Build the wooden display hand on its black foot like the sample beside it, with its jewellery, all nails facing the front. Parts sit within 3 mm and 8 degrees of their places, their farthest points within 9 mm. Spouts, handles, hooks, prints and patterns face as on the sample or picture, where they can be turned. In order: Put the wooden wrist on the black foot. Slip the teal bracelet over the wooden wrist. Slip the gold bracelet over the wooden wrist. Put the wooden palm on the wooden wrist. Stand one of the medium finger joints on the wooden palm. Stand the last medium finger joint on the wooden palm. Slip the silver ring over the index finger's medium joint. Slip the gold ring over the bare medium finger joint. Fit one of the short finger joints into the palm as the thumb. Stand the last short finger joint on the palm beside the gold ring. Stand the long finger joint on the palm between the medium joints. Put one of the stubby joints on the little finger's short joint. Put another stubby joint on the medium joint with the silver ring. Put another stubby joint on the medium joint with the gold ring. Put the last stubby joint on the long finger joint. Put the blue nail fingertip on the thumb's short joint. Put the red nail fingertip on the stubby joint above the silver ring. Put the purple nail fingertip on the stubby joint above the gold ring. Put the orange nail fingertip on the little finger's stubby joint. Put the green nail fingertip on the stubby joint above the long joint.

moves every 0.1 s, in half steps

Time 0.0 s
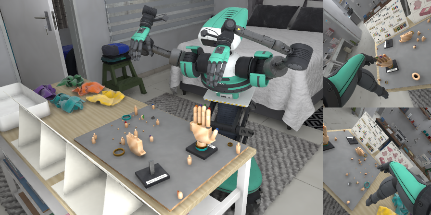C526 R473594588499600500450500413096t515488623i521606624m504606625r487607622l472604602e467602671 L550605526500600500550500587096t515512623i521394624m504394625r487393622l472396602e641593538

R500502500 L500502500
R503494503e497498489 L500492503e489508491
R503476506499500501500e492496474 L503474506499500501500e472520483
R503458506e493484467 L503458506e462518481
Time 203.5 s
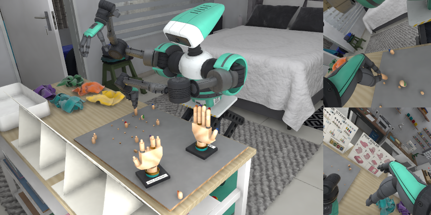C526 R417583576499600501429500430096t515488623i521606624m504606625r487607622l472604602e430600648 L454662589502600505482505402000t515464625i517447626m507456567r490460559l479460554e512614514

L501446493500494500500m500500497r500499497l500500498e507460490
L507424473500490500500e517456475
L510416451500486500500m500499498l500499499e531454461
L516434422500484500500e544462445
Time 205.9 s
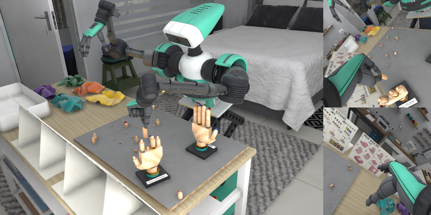C526 R417583575499600501429500430096t515488623i521606624m504606625r487607622l472604602e429600648 L478625469497600505544506411000t515464625i517447626m507455562r490457556l478458551e559601479

L519488411500488500500
L513500436499492499500
L507510462497494500500
L502514484
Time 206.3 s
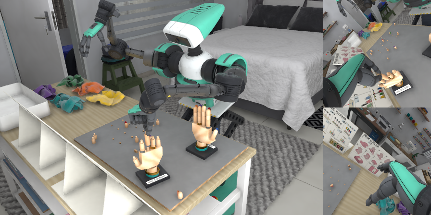C526 R417583575499600501429500430096t515488623i521606624m504606625r487607622l472604602e430600648 L480625457496600505550506414000t515464625i517447626m507455562r490457556l478458551e554600481

L501510496t503490497
hold
hold
hold
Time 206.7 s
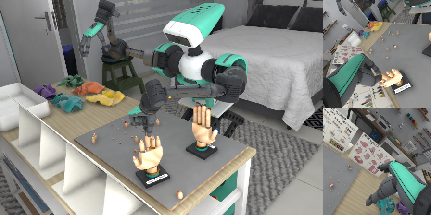C526 R417583575499600501429500430096t515488623i521606624m504606625r487607622l472604602e430600648 L480626457496600504550506414000t516464625i517447626m507455562r490457556l478458551e554600481

L500504503
L499506507497500500500
L499508507
L499510504
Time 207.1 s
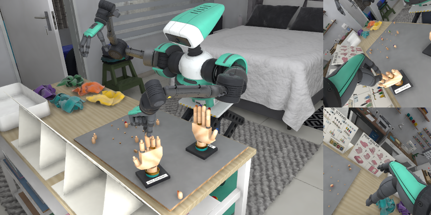C526 R417583575499600501429500430096t515488623i521606624m504606625r487607622l472604602e430600648 L480627458496600503550504413000t516464625i517447626m507455562r490457556l478458551e555600480

L499512501
L500512500
L501514501
L500502500
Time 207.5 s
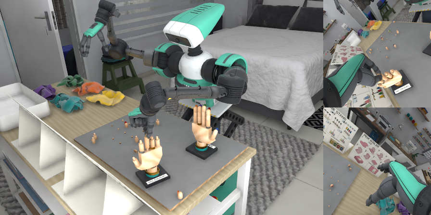C526 R417583576499600501429500430096t515488623i521606624m504606625r487607622l472604602e430600648 L480628458496600503550505414000t516464625i517447626m507455562r490457556l478458551e556601480

hold
hold
L501500501
hold
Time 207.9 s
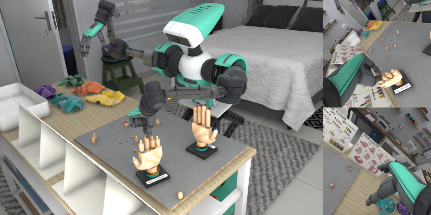C526 R417583575499600501429500430096t515488623i521606624m504606625r487607622l472604602e429600648 L480628458496600503550504414000t516464625i517447626m507455562r490457556l478458551e555601480

hold
L500502500
L500504500
hold
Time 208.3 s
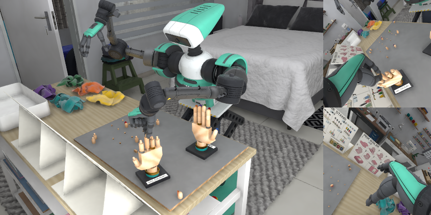C526 R417583575499600501429500430096t515488623i521606624m504606625r487607622l472604602e430600648 L480628458496600503550505414000t516464625i517447626m507455562r490457556l478458551e555601480

L503504500
L501506501
L501506504
L500506503
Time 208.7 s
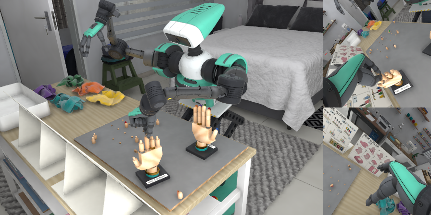C526 R417583576499600501429500430096t515488623i521606624m504606625r487607622l472604602e430600648 L480628458496600503550504414000t516464625i517447626m507455562r490457556l478458551e556601480

L500508500
L500508497
hold
hold
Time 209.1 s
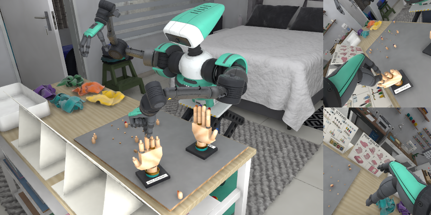C526 R417583576499600501429500430096t515488623i521606624m504606625r487607622l472604602e430600648 L480628458496600503550504414000t516464625i517447626m507455562r490457556l478458551e556601480

hold
L500502500
L500498500
L500496500
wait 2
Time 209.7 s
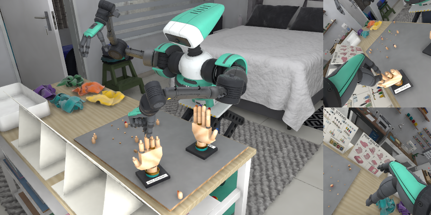C526 R416583575499600501429500430096t515488623i521606624m504606625r487607622l472604602e429600648 L480628458497600503550504414000t516464625i517447626m507455562r490457556l478458551e555601480

hold
hold
hold
L499504499501500499500
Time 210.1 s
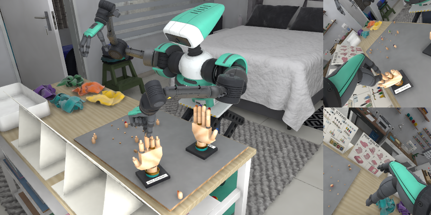C526 R417583575499600501429500430096t515488623i521606624m504606625r487607622l472604602e430600648 L480627458496600503550504414000t516464625i517447626m507455562r490457556l478458551e555601480

L493504499506500494500
L492504497506500494500
L494508500t501490497
L500512500
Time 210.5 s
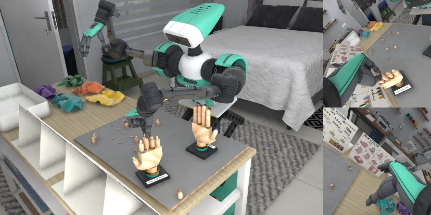C526 R416583576499600501429500430096t515488623i521606624m504606625r487607622l472604602e430600648 L479628458499600506550506414000t516464625i517447626m507455562r490457556l478458551e550601482

L503516500
L500502500
hold
hold
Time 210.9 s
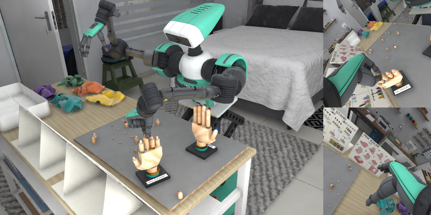C526 R417583576499600501429500430096t515488623i521606624m504606625r487607622l472604602e430600648 L479628458499600506550505414000t516464625i517447626m507455562r490457556l478458551e550601482

L501500501
hold
hold
hold
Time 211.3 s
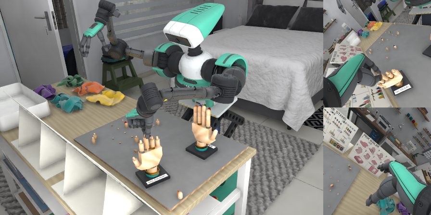C526 R417583575499600501429500430096t515488623i521606624m504606625r487607622l472604602e430600648 L479628458499600506550505414000t516464625i517447626m507455562r490457556l478458551e550601482

L500502500
L500504500
L503504500
L503506503
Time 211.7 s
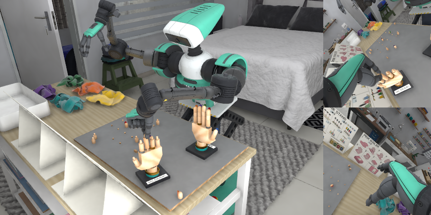C526 R417583576499600501429500430096t515488623i521606624m504606625r487607622l472604602e430600648 L479628457499600506550506414000t516464625i517447626m507455562r490457556l478458551e550601482

L501506504
hold
L500506500
hold
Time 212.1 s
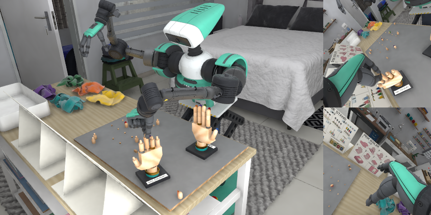C526 R417583576499600501429500430096t515488623i521606624m504606625r487607622l472604602e430600648 L479628458499600506550505414000t516464625i517447626m507455562r490457556l478458551e551601482

hold
L500502500
L500496500
hold
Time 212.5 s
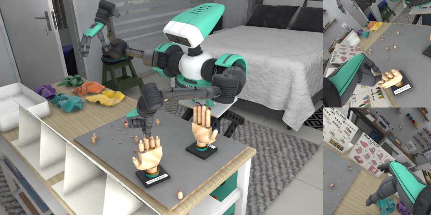C526 R417583575499600501429500430096t515488623i521606624m504606625r487607622l472604602e430600648 L479628458499600506550505414000t516464625i517447626m507455562r490457556l478458551e551601482

L499496501
hold
hold
hold
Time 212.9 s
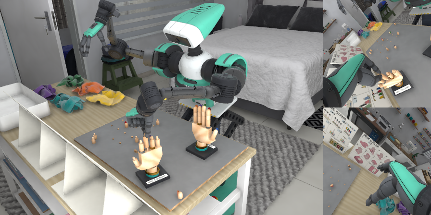C526 R417583576499600501429500430096t515488623i521606624m504606625r487607622l472604602e430600648 L479627458499600506550506414000t516464625i517447626m507455562r490457556l478458551e550601482

hold
hold
L501502501501500501500
L501504501500500503500
L501510501
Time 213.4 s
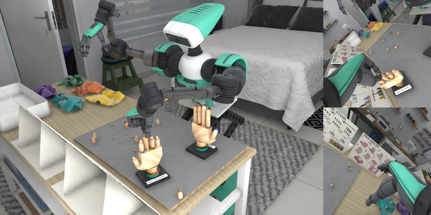C526 R417583576499600501429500430096t515488623i521606624m504606625r487607622l472604602e430600648 L479627458498600506550506414000t516464625i517447626m507455562r490457556l478458551e551601482

L501512501
L500502500
hold
hold
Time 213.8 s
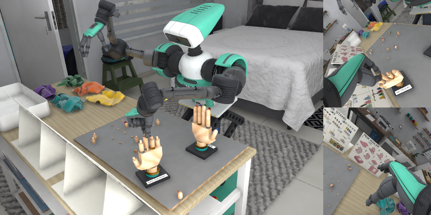C526 R417583575499600501429500430096t515488623i521606624m504606625r487607622l472604602e430600648 L479627458498600506550506414000t516464624i517447626m507455562r490457556l478458551e551601482

hold
hold
hold
L501498501
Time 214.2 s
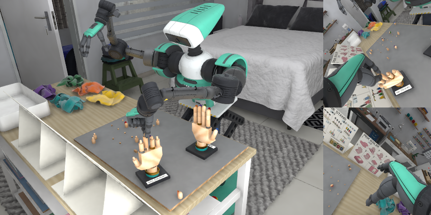C526 R417583576499600501429500430096t515488623i521606624m504606625r487607622l472604602e430600648 L479627458498600506550506414000t516464624i517447626m507455562r490457556l478458551e551601482

L501496501
L501496501
hold
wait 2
L501502499
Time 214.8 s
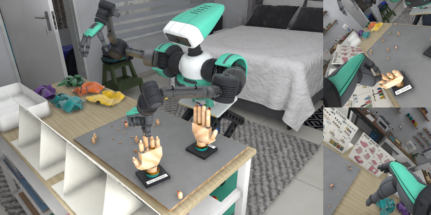C526 R417583575499600501429500430096t515488623i521606624m504606625r487607622l472604602e430600648 L479627458498600506550506414000t516464625i517447626m507455562r490457556l478458551e551601482

L506502497500500497500
L507504496500500494500
L504508499
L500510500
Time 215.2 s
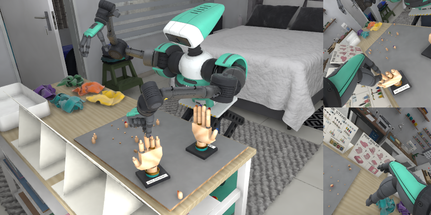C526 R417583575499600501429500430096t515488623i521606624m504606625r487607622l472604602e430600648 L480627457500600506550505414000t516464625i517447626m507455562r490457556l478458551e550601482

L500512500
L501512499
L503514500
L500502500
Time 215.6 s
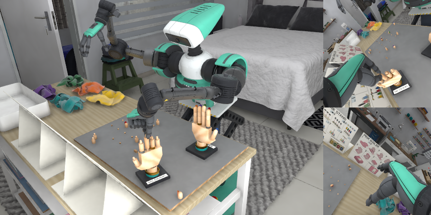C526 R417583576499600501429500430096t515488623i521606624m504606625r487607622l472604602e430600648 L480628457500600506550505414000t516464624i517447626m507455562r490457556l478458551e550602482

hold
hold
hold
hold
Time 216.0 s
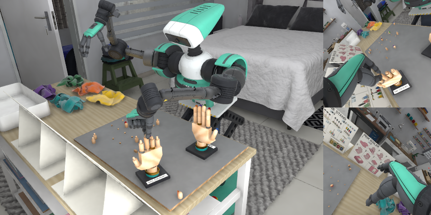C526 R417583575499600501429500430096t515488623i521606624m504606625r487607622l472604602e429600648 L479628457500600506550505414000t516464625i517447626m507455562r490457556l478458551e550601482

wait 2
L500504500
hold
L501506499
L503506500
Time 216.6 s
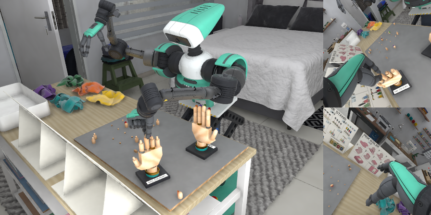C526 R417583576499600501429500430096t515488623i521606624m504606625r487607622l472604602e430600648 L479628457500600506550505414000t516464625i517447626m507455562r490457556l478458551e550602482

hold
L503508503
L501508501
L500508500
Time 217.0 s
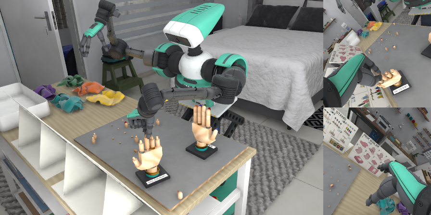C526 R417583576499600501429500430096t515488623i521606624m504606625r487607622l472604602e430600648 L480628457500600506550505414000t516464625i517447626m507455562r490457556l478458551e551602482

L499508499
hold
hold
L500502500
L500496500
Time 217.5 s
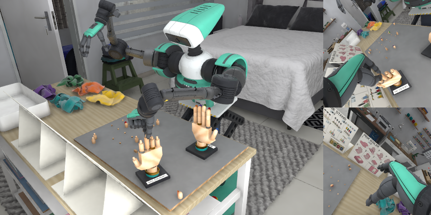C526 R417583576499600501429500430096t515488623i521606624m504606625r487607622l472604602e430600648 L480628457500600506550505414000t516464625i517447626m507455562r490457556l478458551e550602482

hold
hold
hold
L501498501
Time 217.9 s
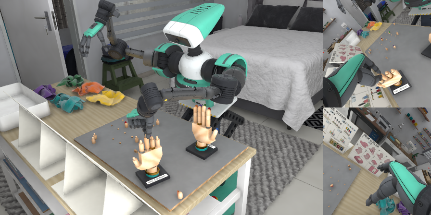C526 R417583575499600501429500430096t515488623i521606624m504606625r487607622l472604602e430600648 L480628457500600506550505414000t516464625i517447626m507455562r490457556l478458551e550601482

L499500499499500496500
L496502499500500492500
L497506500
L500510500
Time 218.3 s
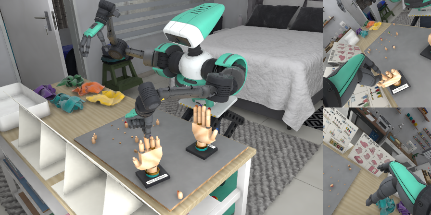C526 R417583576499600501429500430096t515488623i521606624m504606625r487607622l472604602e430600648 L479627457504600506550503414000t516464625i517447626m507455562r490457556l478458551e546601484

L503512500
L501502499
hold
hold
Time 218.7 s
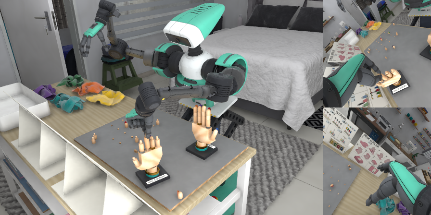C526 R417583576499600501429500430096t515488623i521606624m504606625r487607622l472604602e430600648 L480627457504600506550503414000t516464625i517447626m507455562r490457556l478458551e546601484

hold
hold
hold
L500500500
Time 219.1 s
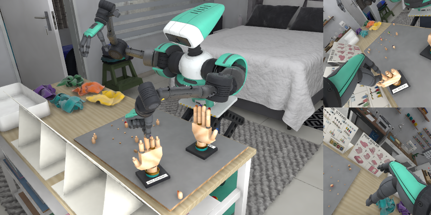C526 R417583576499600501429500430096t515488623i521606624m504606625r487607622l472604602e430600648 L479627457504600506550503414000t516464625i517447626m507455562r490457556l478458551e546601484

L499496501
hold
hold
hold
hold
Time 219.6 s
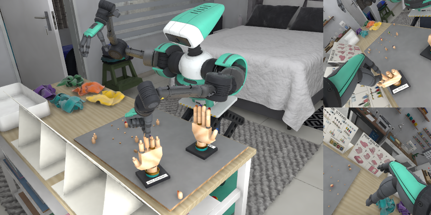C526 R417583575499600501429500430096t515488623i521606624m504606625r487607622l472604602e430600648 L479627457504600506550503414000t516464625i517447626m507455562r490457556l478458551e545600484

L500502503
L497502506
L497506506t503489497
L500510503
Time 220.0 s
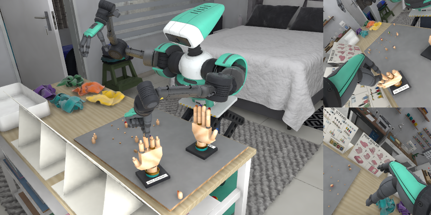C526 R417583576499600501429500430096t515488623i521606624m504606625r487607622l472604602e430600648 L479627458504600506550503414000t516464625i517447626m507455562r490457556l478458551e546600484

L501512501
L501512501
L500514500
L501502499
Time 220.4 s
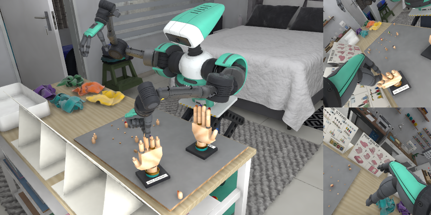C526 R417583576499600501429500430096t515488623i521606624m504606625r487607622l472604602e430600648 L479628458504600506550503414000t516463625i517447626m507455562r490457556l478458551e546601484

hold
hold
hold
hold
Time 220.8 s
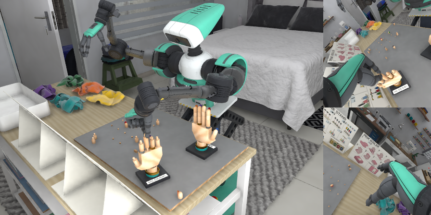C526 R417583576499600501429500430096t515488623i521606624m504606625r487607622l472604602e429600648 L479627458504600506550503414000t517464625i517447626m507455562r490457556l478458551e546601484

hold
L499504499
L499506499
hold
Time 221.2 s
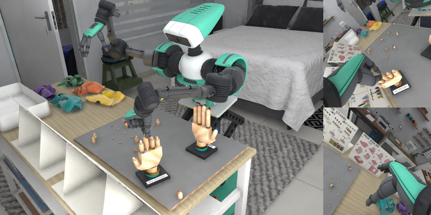C526 R417583576499600501429500430096t515488623i521606624m504606625r487607622l472604602e430600648 L478628457504600506550503414000t517464625i517447626m507455562r490457556l478458551e545601484

L503508500
L503508500t501490497
L503508503
L501510501
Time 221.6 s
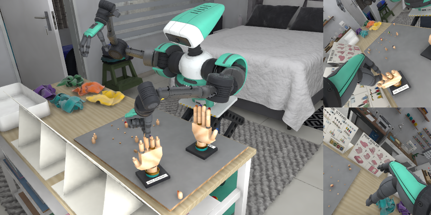C526 R417583576499600501429500430096t515488623i521606624m504606625r487607622l472604602e430600648 L479628458504600506550503414000t516463625i517447626m507455562r490457556l478458551e547601484

L499510499
hold
hold
hold
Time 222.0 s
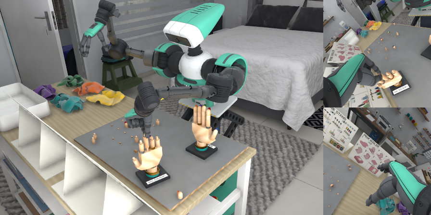C526 R417583576499600501429500430096t515488623i521606624m504606625r487607622l472604602e430600648 L479628458504600506550503414000t516463625i517447626m507455562r490457556l478458551e546601484

L501506499
L501502499
hold
L500502500
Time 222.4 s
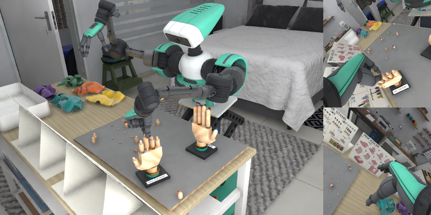C526 R417583575499600501429500430096t515488623i521606624m504606625r487607622l472604602e430600648 L479627457504600506550503414000t516464625i517447626m507455562r490457556l478458551e546601484

hold
hold
L501502499501500501500
L501502496
L501504496501500501500
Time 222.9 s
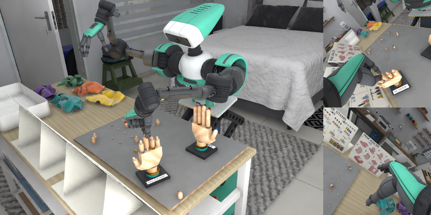C526 R417583575499600501429500430096t515488623i521606624m504606625r487607622l472604602e430600648 L479627457504600507550504414000t516464625i517447626m507455562r490457556l478458551e545601484

L501508499501500501500
L501512501
L501514501
L500502500
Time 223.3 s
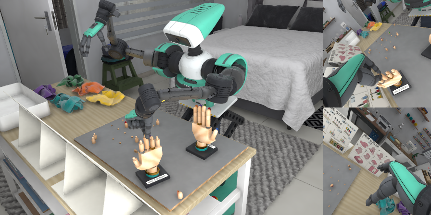C526 R417583576499600501429500430096t515488623i521606624m504606625r487607622l472604602e430600648 L479628457503600507550505414000t516463625i517447626m507455562r490457556l478458551e546602484

hold
hold
hold
hold
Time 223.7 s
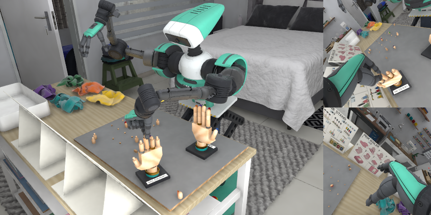C526 R416583575499600501429500430096t515488623i521606624m504606625r487607622l472604602e429600648 L479628457503600507550505414000t516464625i517447626m507455562r490457556l478458551e545601484

hold
L500502500
hold
L500504500
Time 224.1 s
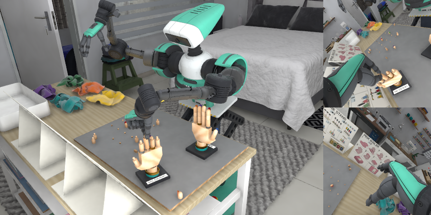C526 R417583575499600501429500430096t515488623i521606624m504606625r487607622l472604602e430600648 L479628457503600507550505414000t516464625i517447626m507455562r490457556l478458551e545601484

L503504500
L503506503
L501506504
hold
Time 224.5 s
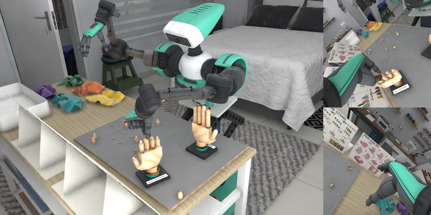C526 R417583576499600501429500430096t515488623i521606624m504606625r487607622l472604602e430600648 L479628457503600507550505414000t516464625i517447626m507455562r490457556l478458551e546602484

L500508500
R500502500
hold
hold
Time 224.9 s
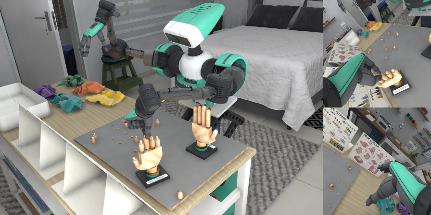C526 R417583576499600501429500430096t515488623i521606624m504606625r487607622l472604602e430600648 L479628457503600507550505414000t516464625i517447626m507455562r490457556l478458551e546602484

L500500500
L500496500
L500496500
hold
